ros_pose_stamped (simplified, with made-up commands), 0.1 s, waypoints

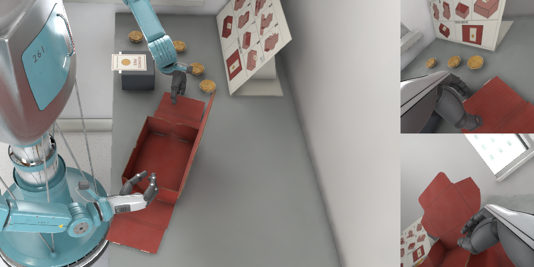R 407 -98 860, 22 97 -10, 97 -21 10, 6, tips 16 33 124, 21 58 125, 5 50 122. L 408 260 815, 15 -35 -92, -10 -94 34, 60, tips 15 -9 124, 21 -84 125, 4 -84 125. Base. Camera 567 -756 1956, -4 61 -79, 97 20 11
right_pose: {position: {x: 0.4069, y: -0.0977, z: 0.8602}, orientation: {x: -0.554, y: -0.492, z: -0.546, w: 0.391}}
right_gripper: {position: 0.0057}
right_thumb: {thumb_x: 0.0161, thumb_y: 0.0334, thumb_z: 0.1239}
right_index: {index_x: 0.0206, index_y: 0.0579, index_z: 0.1254}
right_middle: {middle_x: 0.0050, middle_y: 0.0504, middle_z: 0.1217}
left_pose: {position: {x: 0.4080, y: 0.2602, z: 0.8151}, orientation: {x: 0.980, y: -0.038, z: 0.083, w: 0.176}}
left_gripper: {position: 0.0600}
left_thumb: {thumb_x: 0.0154, thumb_y: -0.0093, thumb_z: 0.1243}
left_index: {index_x: 0.0211, index_y: -0.0843, index_z: 0.1253}
left_middle: {middle_x: 0.0040, middle_y: -0.0843, middle_z: 0.1249}
base: {forward: 0.0000, left: 0.0000, turn_left: 0.000}

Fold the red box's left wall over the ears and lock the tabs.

right_pose: {position: {x: 0.4095, y: -0.0993, z: 0.8536}, orientation: {x: -0.558, y: -0.489, z: -0.540, w: 0.396}}
right_gripper: {position: 0.0096}
right_thumb: {thumb_x: 0.0153, thumb_y: 0.0336, thumb_z: 0.1239}
right_index: {index_x: 0.0206, index_y: 0.0589, index_z: 0.1254}
right_middle: {middle_x: 0.0043, middle_y: 0.0579, middle_z: 0.1247}
left_pose: {position: {x: 0.4087, y: 0.2598, z: 0.8140}, orientation: {x: 0.980, y: -0.038, z: 0.082, w: 0.175}}
left_gripper: {position: 0.0599}
left_thumb: {thumb_x: 0.0154, thumb_y: -0.0099, thumb_z: 0.1242}
left_index: {index_x: 0.0211, index_y: -0.0837, index_z: 0.1253}
left_middle: {middle_x: 0.0040, middle_y: -0.0837, middle_z: 0.1250}
base: {forward: 0.0001, left: -0.0001, turn_left: 0.000}
